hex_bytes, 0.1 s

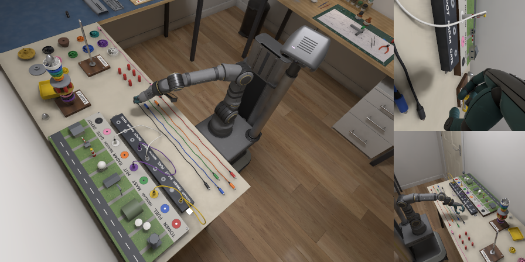R -148 907 740, -45 73 51, -76 -1 -66, 8, tips 14 24 90, 15 54 92, 6 36 63. Base. Camera 987, 11 84 53, 99 -13 0

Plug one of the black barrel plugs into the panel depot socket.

8127F58508108017FEE5E800800800800800800800800800800800800
